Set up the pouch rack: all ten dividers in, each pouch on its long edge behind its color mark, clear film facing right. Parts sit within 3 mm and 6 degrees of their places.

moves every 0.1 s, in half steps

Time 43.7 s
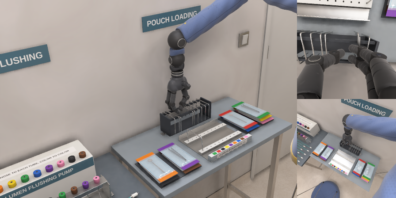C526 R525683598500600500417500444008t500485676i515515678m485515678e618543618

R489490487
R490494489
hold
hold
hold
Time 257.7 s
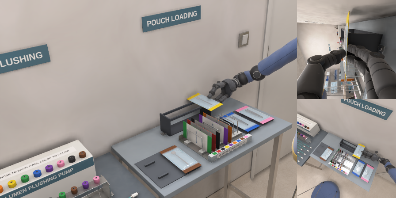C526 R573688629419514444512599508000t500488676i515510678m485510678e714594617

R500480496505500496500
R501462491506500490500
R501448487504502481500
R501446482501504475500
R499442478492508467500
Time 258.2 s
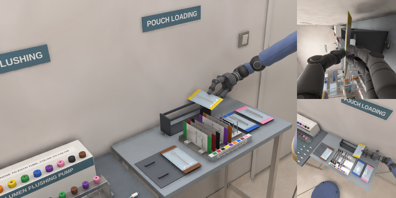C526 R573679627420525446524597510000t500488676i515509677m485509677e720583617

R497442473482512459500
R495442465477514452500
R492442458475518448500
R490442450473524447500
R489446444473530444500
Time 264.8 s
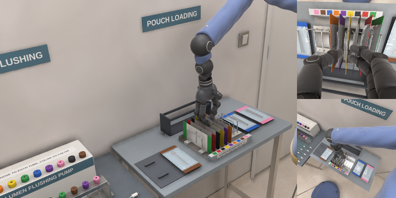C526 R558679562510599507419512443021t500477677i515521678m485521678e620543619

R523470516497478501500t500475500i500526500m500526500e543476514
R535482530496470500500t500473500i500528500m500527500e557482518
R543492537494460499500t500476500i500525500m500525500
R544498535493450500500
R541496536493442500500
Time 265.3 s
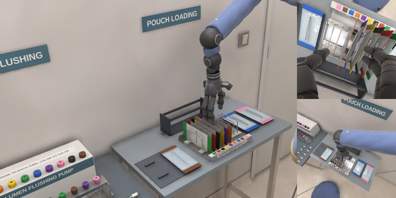C526 R567676571507600505444508418090t500443677i515555678m485556678e635539623

R543496537493438500500e576496517
R544498535493436500500e575496514
R544498535493434503500i500501500e585498513
R544496535493432503500e588508513
R543496537493434503500e599534514
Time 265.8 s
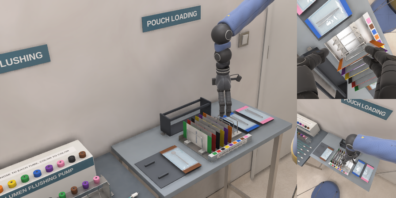C526 R579676581504600502500502400093t500442677i515557678m485557678e655539626

R543498537495434504500e596538510
R543500537496434502500
R541496536497434505500
R541496536497434505500
R544498535499434502500e583530498
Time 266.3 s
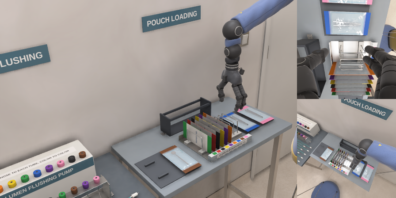C526 R590676591499600500557500418093t500441677i515557678m485557678e679544627

R544498535500434500500e576532497
R544500535500434500500e567524493
R540500535500434500500e558508493
R539512532500434500500e551510493
R534524529500434500500e541514494
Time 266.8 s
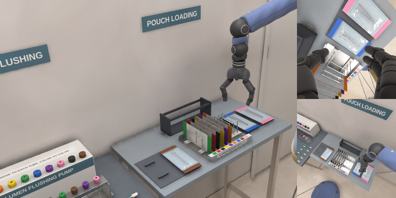C526 R601678601500600499593500464093t500441677i515557678m485557678e696549626

R524538519502434501500e523518497
R513546510502434501500e509520501
R505548503502436501500e493514503
R502548497500436500500e491520504
R500540496499440502500e502536501
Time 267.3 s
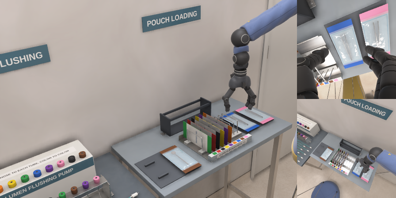C526 R604691603501600499597500523093t500441677i515557678m485557678e696553626

R502534497499446502500e514550499
R504526498502456501500e514546499
R502520497502464501500
R499514497500474500500
R498510496500484500500
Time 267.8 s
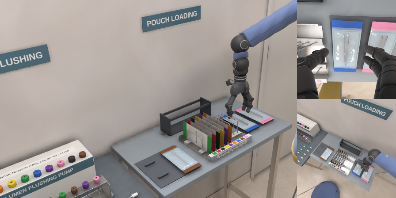C526 R604697603501600499584500554093t500441677i515557678m485557678e696561626

R500504496500492500500
hold
R501496498
hold
hold
hold
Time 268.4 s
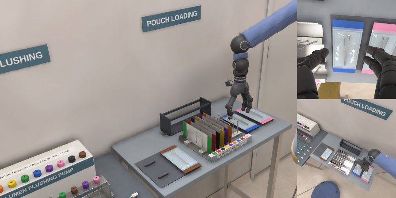C526 R604698603501600499583500556093t500441677i515557678m485557678e696561626

R504508489502502501500
R507518481503502499500
R508524482504502498500
R505524487502502497500
R503524490501502498500
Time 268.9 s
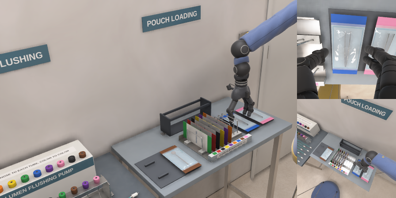C526 R605703600502600501584498555093t500441677i515557678m485557678e693564627

R500522496
R500520496
R500516496
R500508496
R501500498
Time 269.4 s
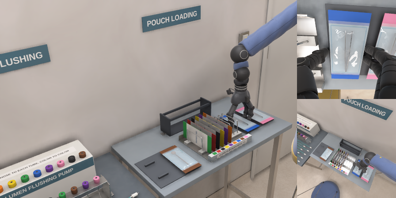C526 R605708600502600501584498554093t500441677i515557678m485557678e692566627

hold
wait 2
Rt500504500i500495500m500495500
hold
Rt500504500
Rt500498500i500495500m500499500
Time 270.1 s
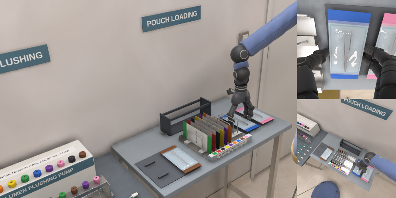C526 R605708600502600501584497554088t500444677i515555678m485554678e692566627

Ri500495500
Ri500495500
Ri500499500
Rt500503500i500498500m500497500
Rt500504500i500498500
hold
Ri500497500m500497500
Rt500503500i500496500
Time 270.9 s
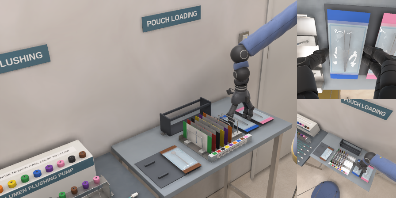C526 R605708600502600501584498554087t500443677i515553678m485553678e692566627

hold
R499492497
R499482497t500504500
R499466497
R500450496e515478498
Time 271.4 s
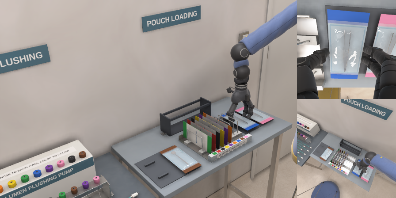C526 R605705600502600501584498554085t500444677i515552678m485552678e693565627

R500430496e518466497
R499410497
R492398502i500496500m500497500
R483398506
R459420518502500497500
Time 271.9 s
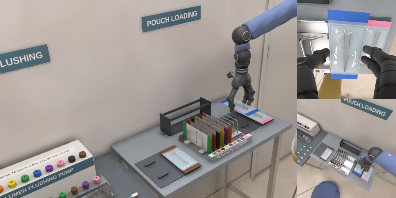C526 R604683601501600501584498554084t500445677i515551678m485551678e699556625

R429456533504498493500e421468511
R404484543503498490500
R399496545504498493500
R402498544506498494500t500504500
R406496544506498494500e395492501
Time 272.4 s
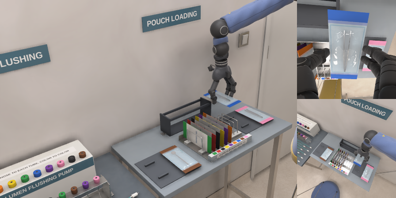C526 R581678612507600504583492556083t500445677i515551678m485551678e673550628

R410498542505498496500e400494496
R415502538505498496500e406498493
R437512528e425510493
R466522515503500499500e458516496
R491522504i500497500m500497500e480514498
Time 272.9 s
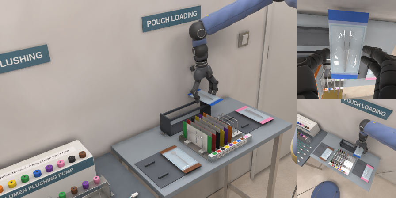C526 R563680622511599506582487556082t500446677i515551678m485551678e651550627

R501512498e496510500
Re500504500
R500496496502500501500
hold
R500502496
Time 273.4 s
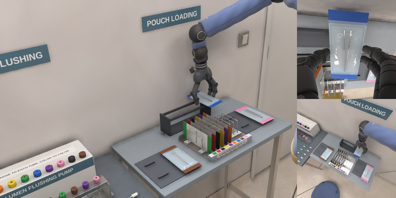C526 R563682622511599507582487556082t500446677i515550678m485550678e651550627

R500512496
R502518497
R501518498500498500500
R501514498t500502500i500498500m500499500
Rt500499500i500501500m500501500
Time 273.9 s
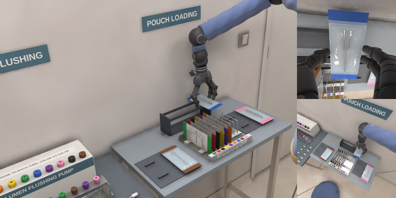C526 R563687622511599507581487557082t500446677i515550678m485550678e650553627

R500498496t500498500i500502500m500502500
Rt500497500i500503500m500503500
Rt500496500i500504500m500504500
Rt500494500i500508500m500508500
Rt500496500
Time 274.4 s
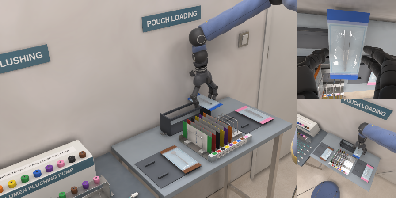C526 R563687622511599507581487557091t500441677i515555678m485555678e650553627

hold
hold
hold
R501496498498500503500t500501500i500499500m500499500
R501496498494502510500
R504492500489502519500t500502500m500500499
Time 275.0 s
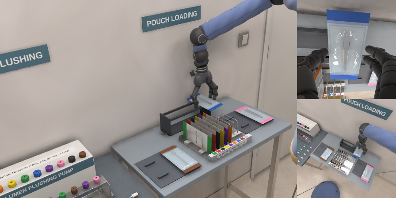C526 R562687622508600505582491556096t500440677i515559678m485559678e653554628

R512488503484500523500t500504500i500498500m500498500
R514486504482500527500i500495500m500495500
R513486505481500528500
R512486507481500528500t500502500i500495500m500495500
R510488506479500527500t500502500i500495500m500495500
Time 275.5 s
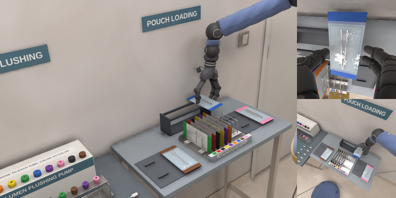C526 R565684623485598490581518556088t500444677i515554678m485554678e678558628

R513490505479500527500t500508500i500495500m500495500
R515492506481502528500t500504500i500495500m500495500
R515492506481502528500t500504500i500495500m500495500
R517496507480500530500t500505500i500495500m500495500
R515496509480500530500i500495500m500495500
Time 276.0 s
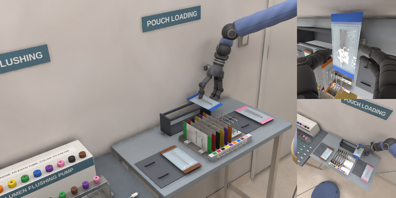C526 R568683625462589474573546550074t500450677i515547678m485547678e700564625

R515500509481500528500t500505500i500495500m500495500
R515500506482500527500t500505500i500495500m500495500e548518486
R513500505482500526500t500505500i500495500m500495500
R513500505485502521500t500505500i500495500m500495500
R510502503491500515500t500506500i500495500m500495500
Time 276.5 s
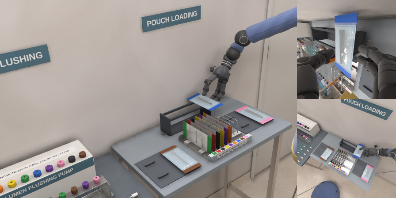C526 R571683627444573461560568541060t500458677i515540678m485540678e713568622

R508500502495500509500t500506500i500495500m500495500
Rt500503499i500498499m500498499
Rt500504499i500496499m500496499
Rt500501500i500498500m500498500
hold
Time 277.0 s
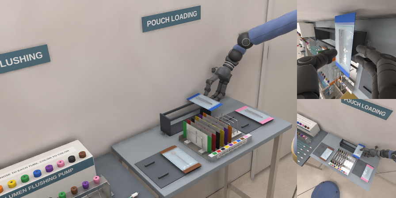C526 R572683628441570460558571540048t500464677i515535678m485534678e714569621

R501498498496500507500t500505500i500496500m500496500
R504502500487502518500i500495500m500495500
R510508503482502527500t500505500i500495500m500495500
R511512504480500530500t500505500i500495500m500495500
R510512503480500530500t500505500i500495500m500495500
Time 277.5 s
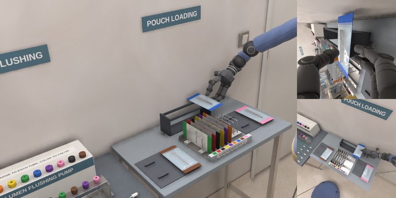C526 R573685629430552452543585530035t500471677i515528678m485528678e717574620

R506512501480502530500t500505500i500495500m500495500
R503510499480502530500t500505500i500490500m500494500
R500508496480500530500t500505500i500495500
R499506495481500528500t500505500i500495500m500495500
R499506495483502525500t500505500i500495500m500495500
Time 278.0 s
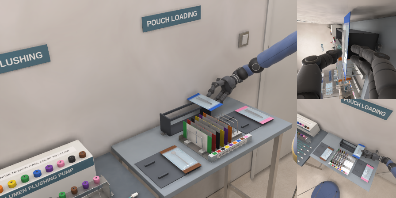C526 R573687629420524445520597514020t500478677i515520678m485521678e716586618

R500502496486502520500t500505500
R500500496492502514500t500505500i500496500m500495500
R500498496495502509500t500505500i500495500m500495500
Rt500505500i500495500m500495500
R499496497499500502500t500505500i500495500m500495500
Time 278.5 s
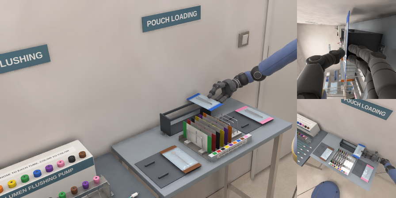C526 R573688629418514445511599508005t500486677i515513678m485514678e715594617

Rt500505500i500495500m500495500
Rt500500499i500495500m500495500
Rt500499500i500499500m500495500
Rt500503499i500498499m500499499
Rt500507498i500497498m500499499
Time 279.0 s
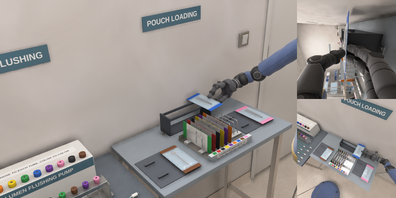C526 R573688629418514444511599508001t500487677i515510678m485510678e715594617

Rt500509497i500496498m500498498
Rt500507498m500496498
Rt500505498i500495498
hold
R500488496502500497500
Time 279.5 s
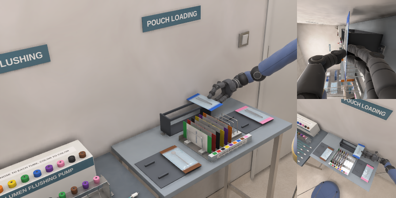C526 R573688629418514444511599508000t500489676i515510678m485511678e715594617

R501470494507500492500
R501454491506500485500
R504446486503502479500
R503444483494506471500
R503442479487510462500
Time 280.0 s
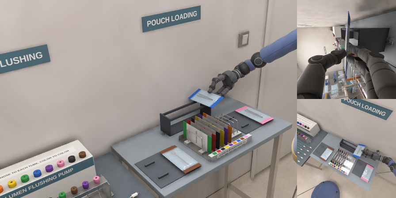C526 R573677626420529447530595506000t500489676i515510678m485510678e722582617

R502440473480512456500
R503440467476516451500
R500442461473522447500
R500444456473526444500
R501446452471532443500e513468498
